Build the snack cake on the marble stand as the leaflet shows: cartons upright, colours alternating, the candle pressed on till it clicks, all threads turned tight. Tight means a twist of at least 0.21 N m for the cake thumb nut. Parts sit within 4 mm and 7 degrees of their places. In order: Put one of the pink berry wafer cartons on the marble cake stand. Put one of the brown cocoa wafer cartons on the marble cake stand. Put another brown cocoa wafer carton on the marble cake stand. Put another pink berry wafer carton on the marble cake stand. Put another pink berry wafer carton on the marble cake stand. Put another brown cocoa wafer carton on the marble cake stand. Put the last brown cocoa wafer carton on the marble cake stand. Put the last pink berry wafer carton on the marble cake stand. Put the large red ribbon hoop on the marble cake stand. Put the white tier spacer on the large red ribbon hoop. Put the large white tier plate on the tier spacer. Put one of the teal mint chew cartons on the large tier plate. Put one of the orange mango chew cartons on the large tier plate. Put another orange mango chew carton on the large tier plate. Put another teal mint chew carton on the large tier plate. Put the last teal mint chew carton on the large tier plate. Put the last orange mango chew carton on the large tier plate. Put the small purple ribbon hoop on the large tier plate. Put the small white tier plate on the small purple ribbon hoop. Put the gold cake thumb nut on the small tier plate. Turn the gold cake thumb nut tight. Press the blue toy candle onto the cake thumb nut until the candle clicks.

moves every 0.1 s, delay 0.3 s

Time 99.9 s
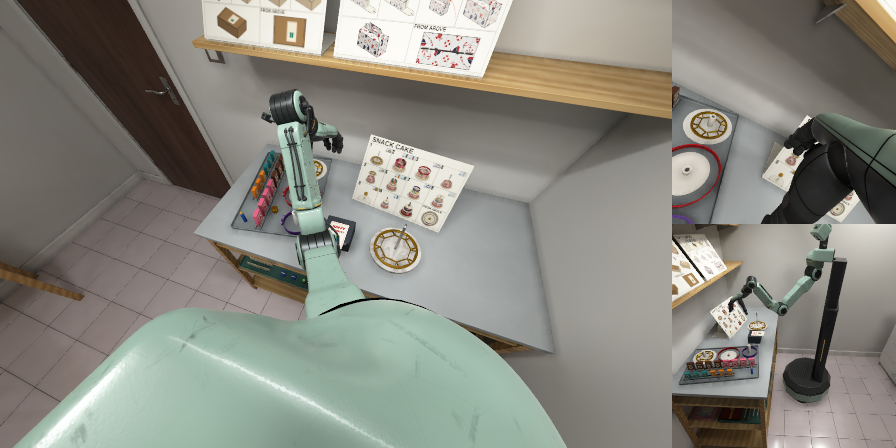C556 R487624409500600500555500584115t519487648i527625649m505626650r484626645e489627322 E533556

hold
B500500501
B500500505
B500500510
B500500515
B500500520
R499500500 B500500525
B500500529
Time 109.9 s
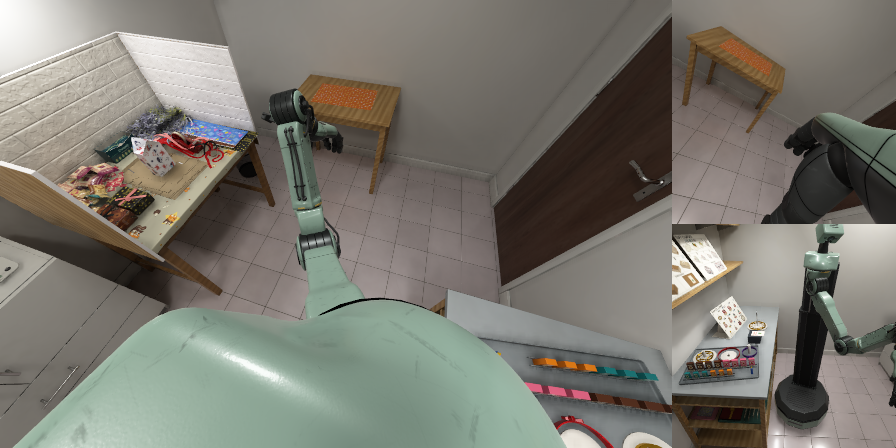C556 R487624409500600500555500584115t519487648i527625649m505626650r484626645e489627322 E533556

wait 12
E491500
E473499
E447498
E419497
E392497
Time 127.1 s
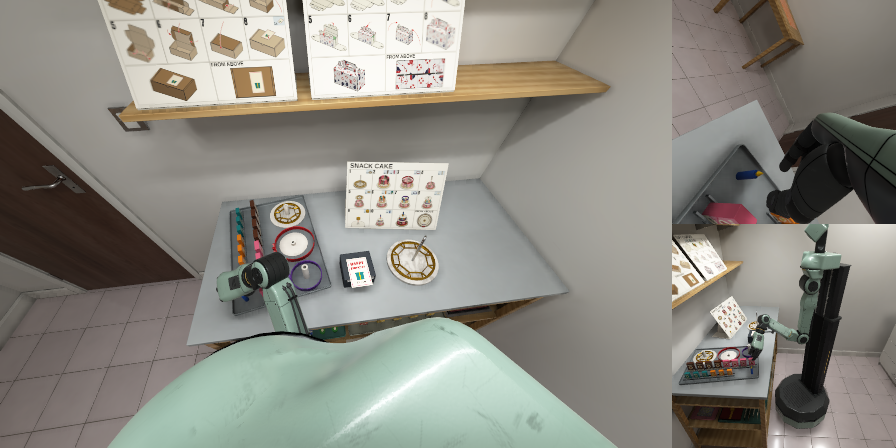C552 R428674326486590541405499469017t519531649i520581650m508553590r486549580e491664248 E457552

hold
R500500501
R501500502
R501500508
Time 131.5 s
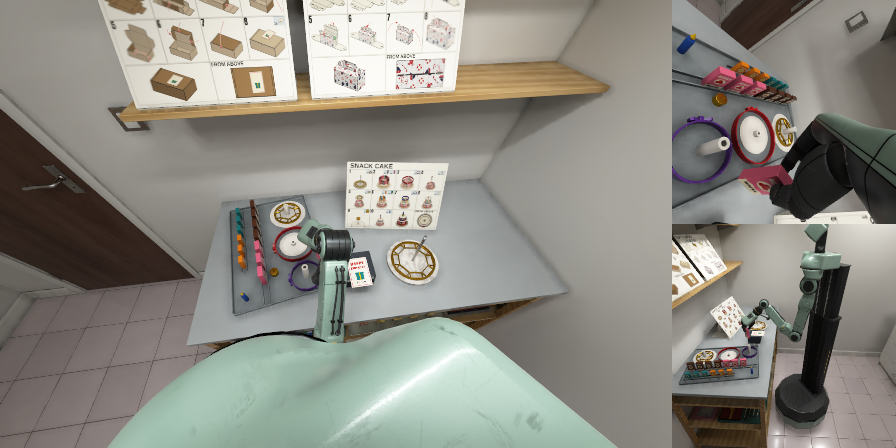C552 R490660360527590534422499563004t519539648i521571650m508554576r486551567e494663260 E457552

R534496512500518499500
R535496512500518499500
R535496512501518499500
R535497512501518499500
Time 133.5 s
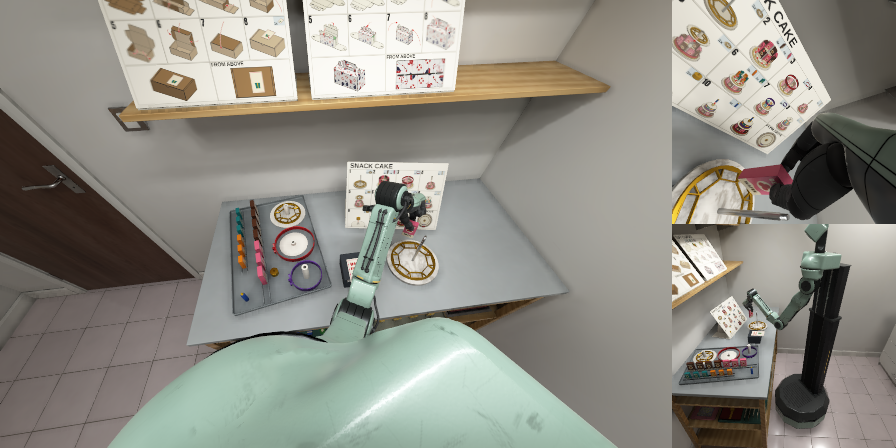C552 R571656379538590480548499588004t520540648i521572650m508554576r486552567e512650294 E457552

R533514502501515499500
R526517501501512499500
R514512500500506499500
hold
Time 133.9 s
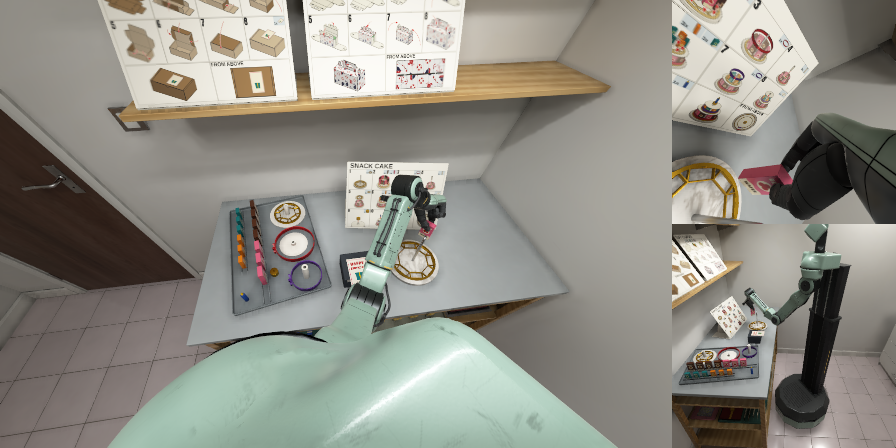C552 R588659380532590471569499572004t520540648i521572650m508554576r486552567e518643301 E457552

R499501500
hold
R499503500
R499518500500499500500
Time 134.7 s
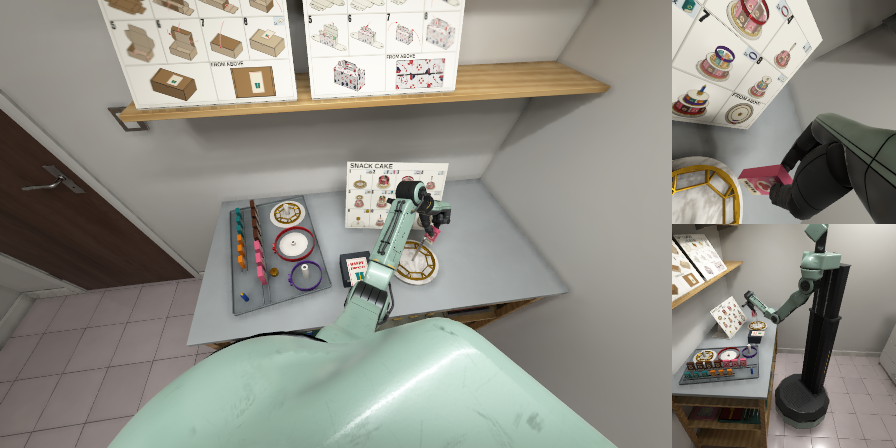C552 R593669380530590469574499567004t520540648i521572650m508554576r486552567e520642302 E457552

R500520500
R500515500
R500511500
hold
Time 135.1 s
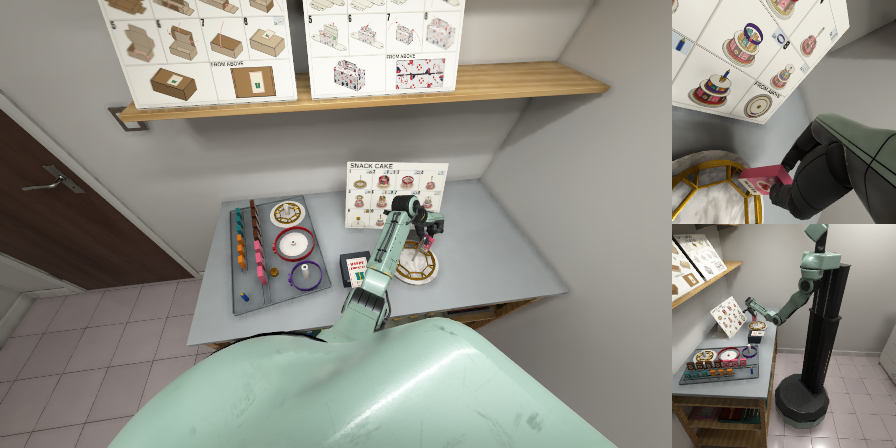C552 R593682380530590469574499568004t520540648i521572650m508554576r486552567e519645299 E457552

hold
R499501499t502507499i501493498
Rt500502499i500497499
R500501500t500499500i500501500
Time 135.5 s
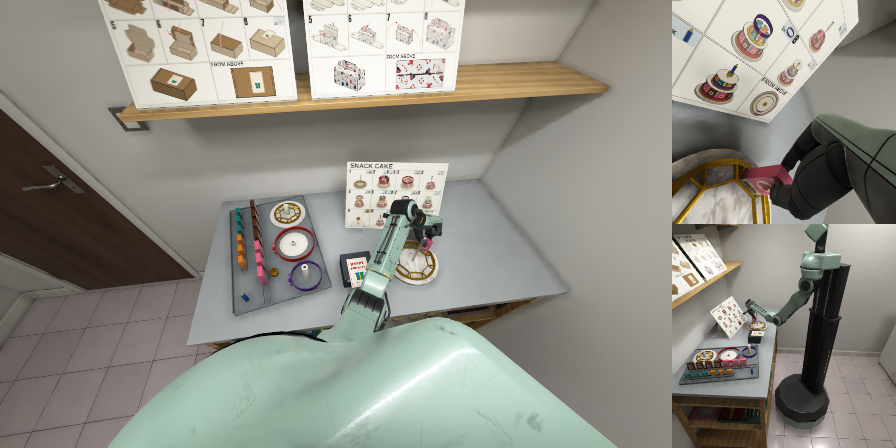C552 R593686381531590469574498568004t519540648i521572650m508554576r486552567e519645298 E457552

hold
Rt500499500
Ri500501500
Rt500497500i499503500
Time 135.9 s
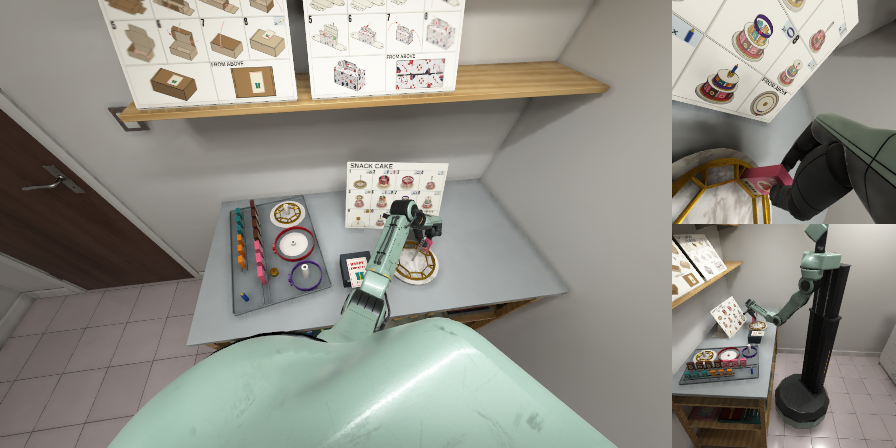C552 R593686381531590469574498568006t519538648i521573650m508554576r486552567e518645298 E457552

Rt500496500i499504500
Ri499504500m500500502r500499502
Rm500499506r500498506
Ri500501500m500497507r500499506
Rm500499508r500499507
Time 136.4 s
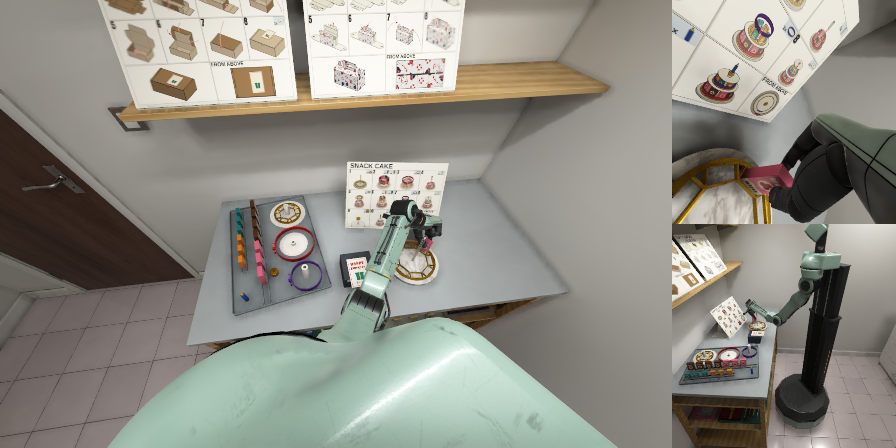C552 R593686380531590469574498568011t519536648i521576650m508554576r486552567e518645298 E457552

Rm500501505r500499506
Rm500501505r500498505
hold
R500497500
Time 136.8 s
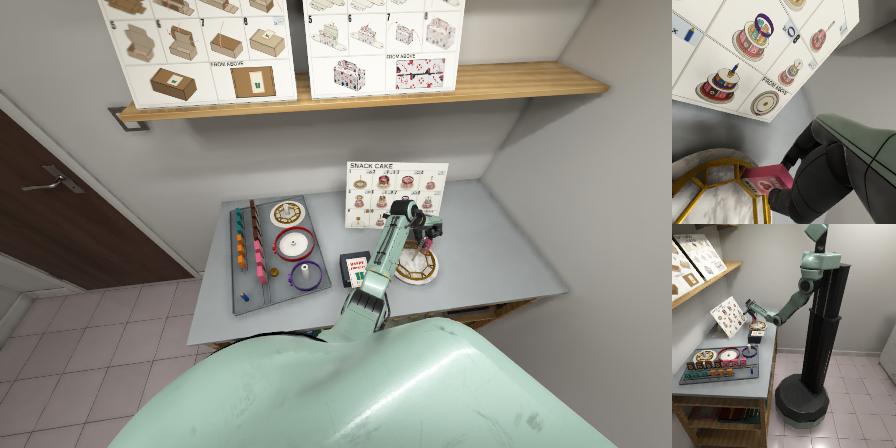C552 R593686380531590469574498568012t519534648i520579650m508551583r486550574e518645298 E457552

R499485500m500500502
R496472500500500501500
R481471502502502502500
R464477505504504504500
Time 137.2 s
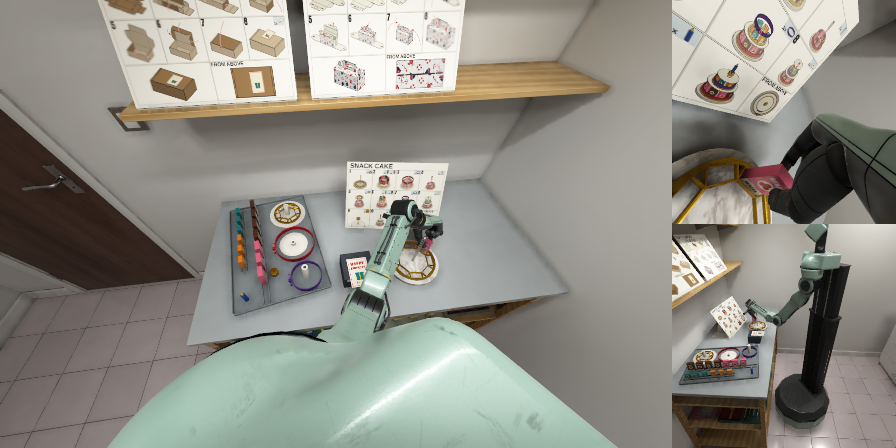C552 R593686380531590469574498568013t519534648i520579650m508552588r486548579e518645298 E457552

R453486506504505505500
R449493507504505505500
R448497507505505505500
R448499506505505505500
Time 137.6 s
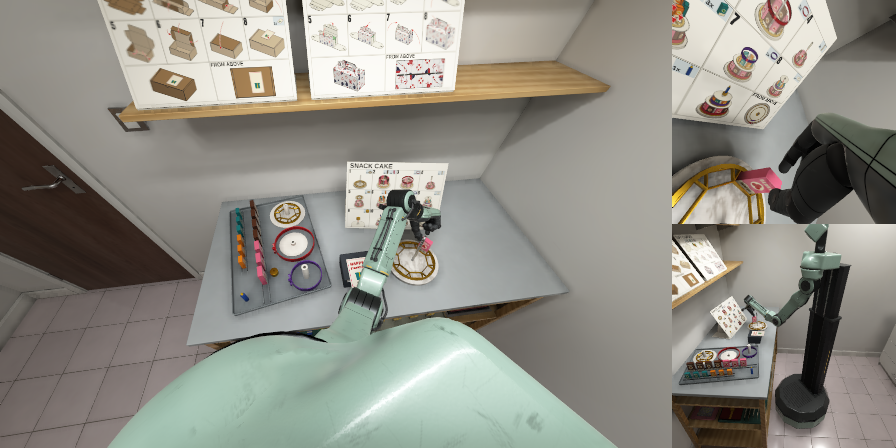C552 R584674382527592472575498566013t519534648i520579650m508552590r486548579e516645299 E457552

R448500506505505505500
R448500506505505504500
R447502506505505504500
R448503506505505505500
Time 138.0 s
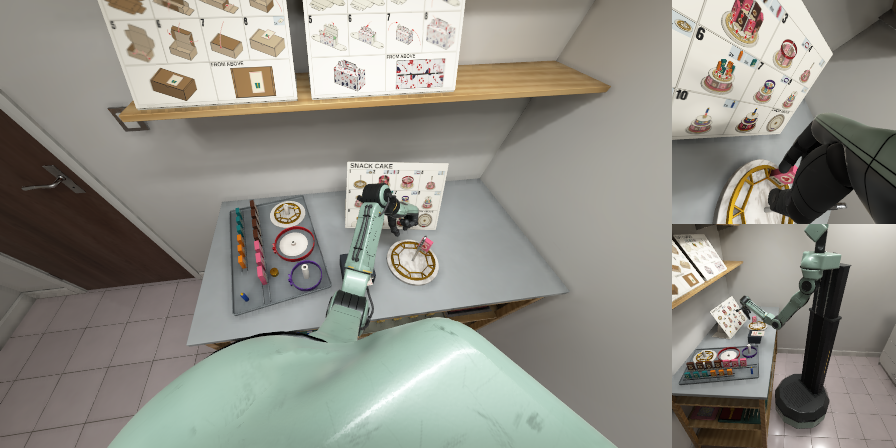C552 R561672385519596478580498560013t519534648i520579650m508552590r486548579e507648298 E457552

R449502507505504505500
R449502507505504504500
R448503506505504504500
R448503506505504504500
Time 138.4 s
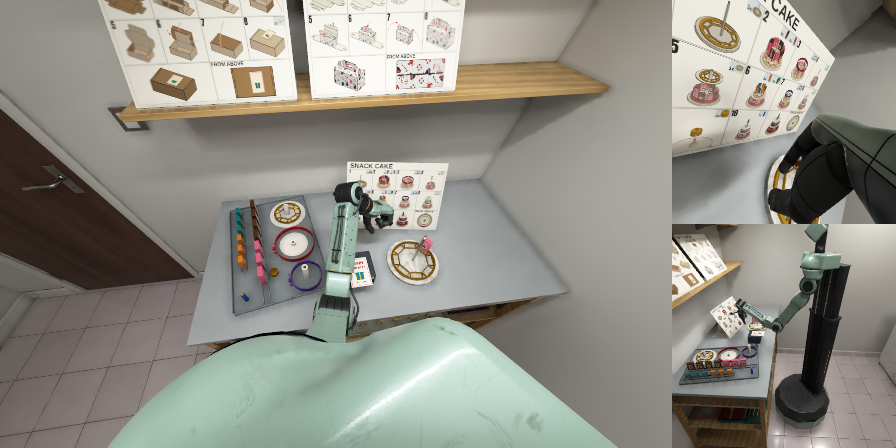C552 R538673388511598485584499554013t519534648i520579650m508552590r486548579e499649297 E457552

R448503506505504503500
R448503507505504503500
R449503507504504503500
R449503507504503503500
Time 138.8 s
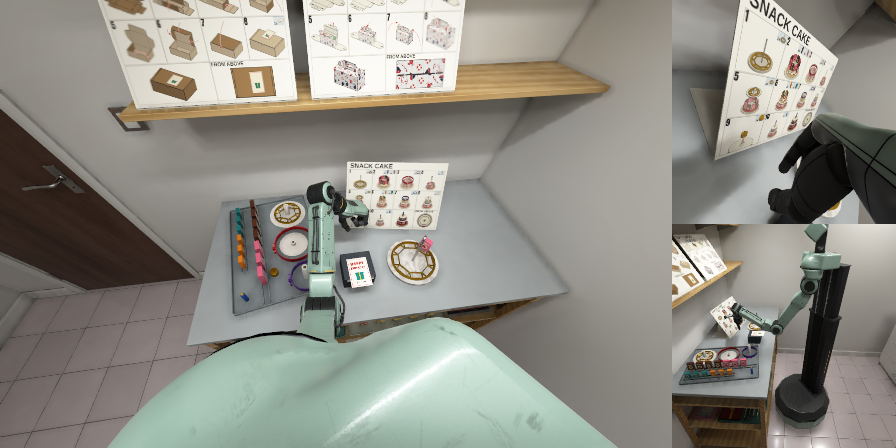C552 R515674391505600493588499548013t519534648i520579650m508552590r486548579e490650297 E457552

R448503506505503503500
R448504506505503503500
R448503506504503503500
R449503506504503503500
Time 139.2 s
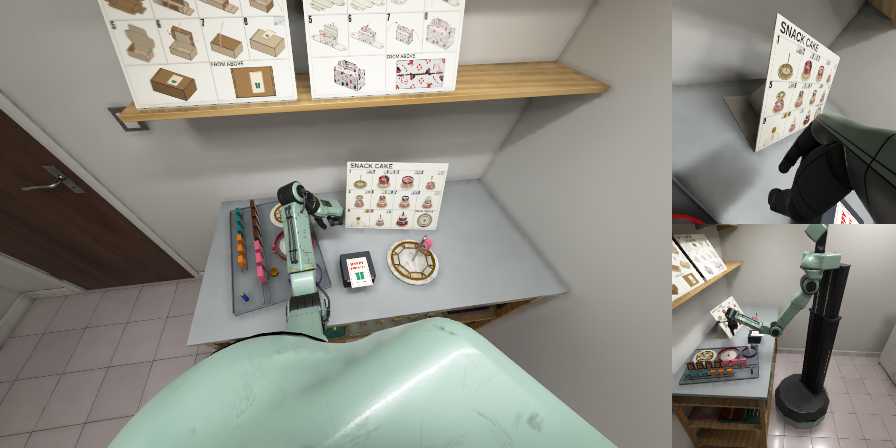C552 R491675394502600500590499543013t519534648i520579650m508552590r486548579e481648298 E457552

R449503506504503503500
R448503507504502502500
R448503507504502502500
R448503506503502502500
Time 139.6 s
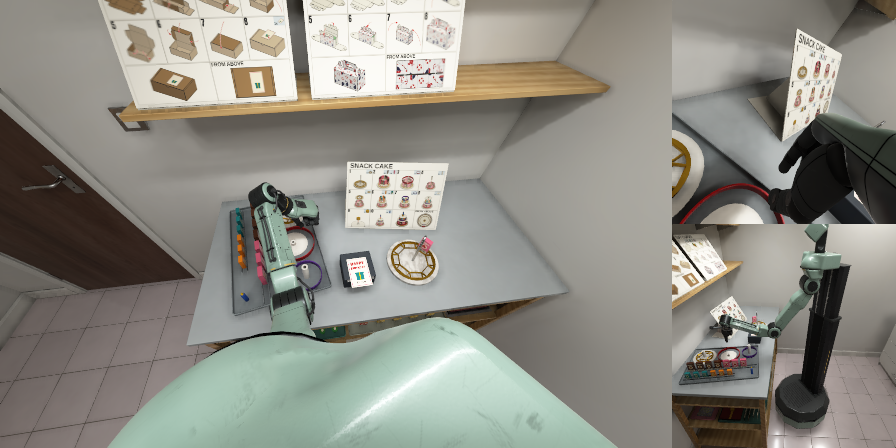C552 R468677397498600507592499538013t519534648i520579650m508552590r486548579e472645300 E457552

R449502506503502502500
R449501507503501502500
R450501507502501502500
R452501506502501501500
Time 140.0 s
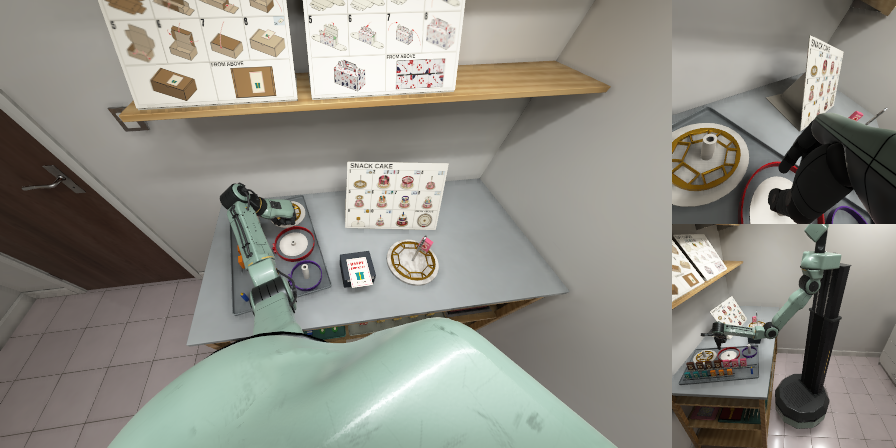C552 R445679400496599512594499534013t519534648i520579650m508552590r486548579e460638304 E457552

R458500505
R466500505
R480499503
R493499501500500501500
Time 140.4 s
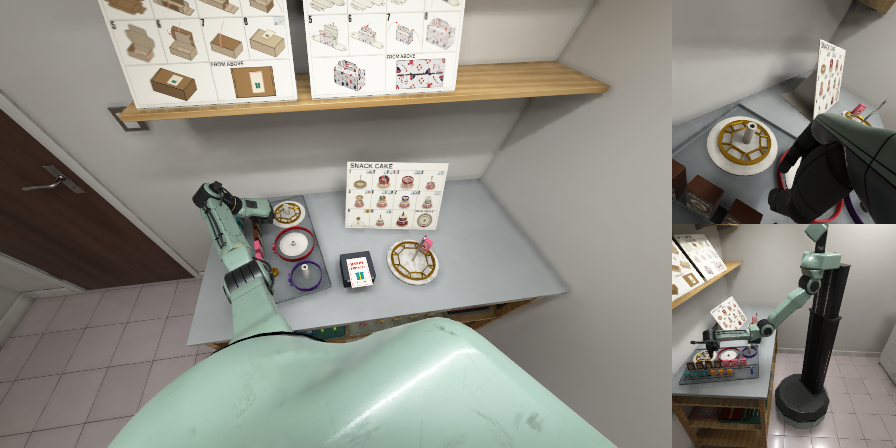C552 R422679403495599516595499532013t519534648i520579650m508552590r486548579e447626310 E457552

hold
hold
hold
R500512499
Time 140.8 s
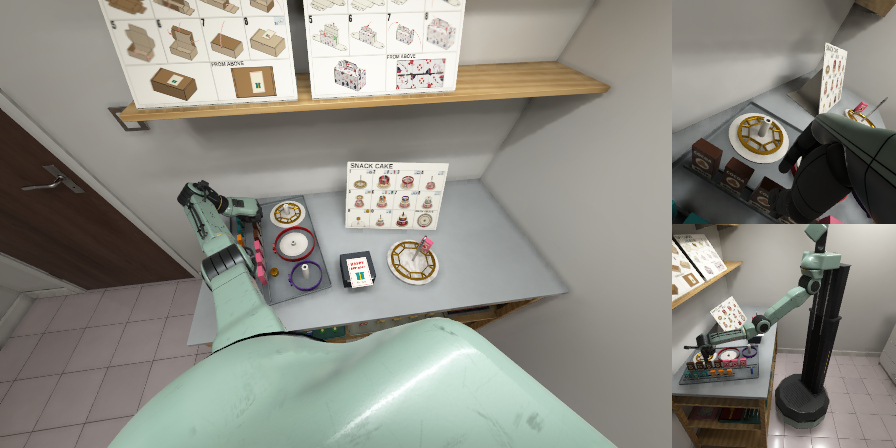C552 R413679405495599516595499532013t519534648i520579650m508552590r486548579e440616313 E457552

R500523498500501501500
R500522499
R499515500
R499508500
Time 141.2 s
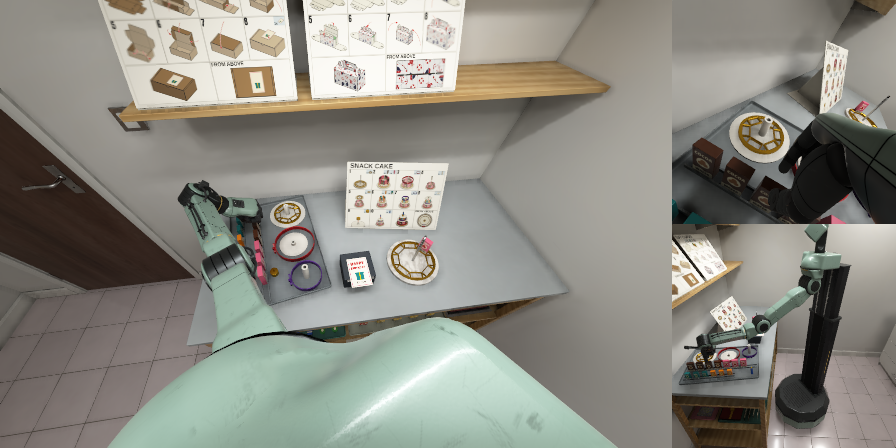C552 R413681405495599516595500532013t519534648i520579650m508552590r486548579e440616314 E457552

hold
hold
hold
hold
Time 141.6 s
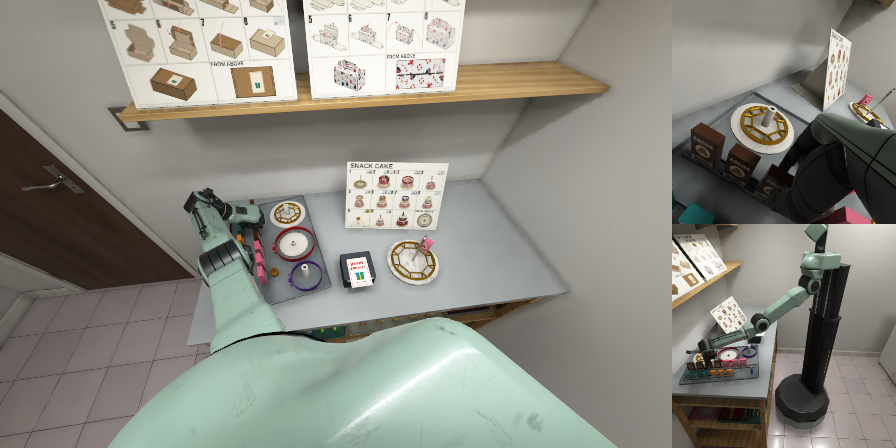C552 R412689404494598516595501531013t519534648i520579650m508552590r486548579e439614315 E457552

R501500501
hold
hold
hold
Rt500502501i500495500
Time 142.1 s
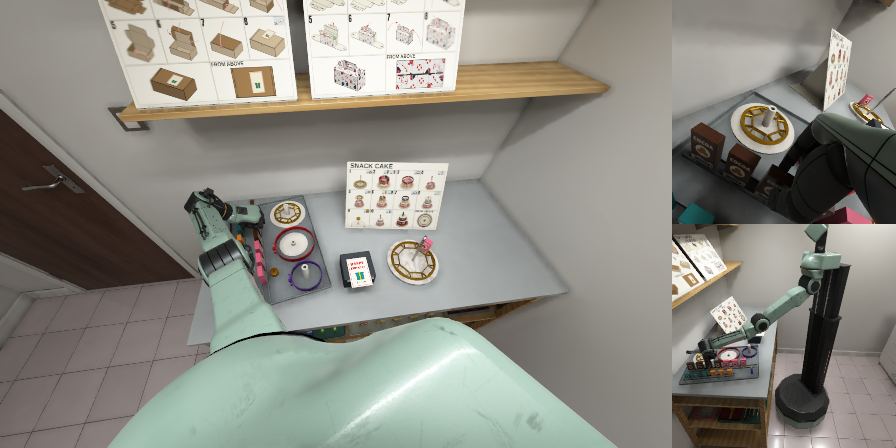C552 R413689404494598516595501531013t519534648i520579650m508552590r486548579e439614315 E457552

Rt501503501i501494500
Rt501504501i501494500
Rt500505500i501494500
Rt500506500i501494500
Rt500503499i500497499
Rt501506498i501494498m500500498r500501499
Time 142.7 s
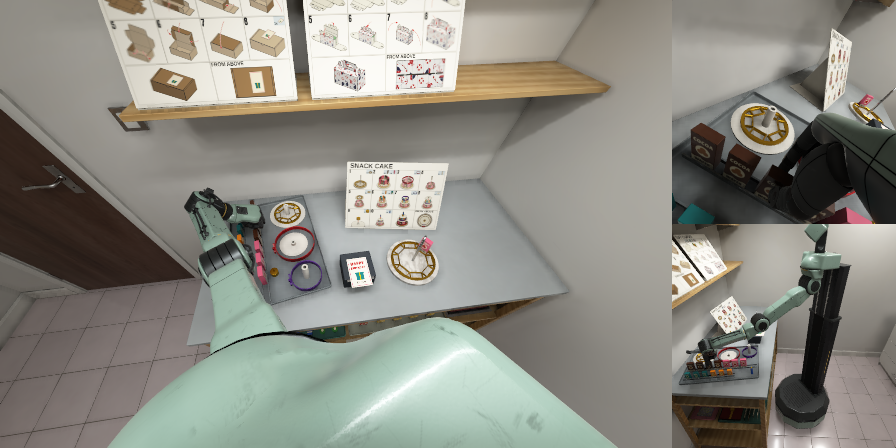C552 R413689404494598516595501531007t520537649i521573650m508552590r486548579e439613315 E457552

Rt501510496i501490496m500499496r500500496
R503496501500499500500t501511496i502489496
R508488503500498500500t501512497m500500496r500500496
R513484504500497500500m500500496r500500497
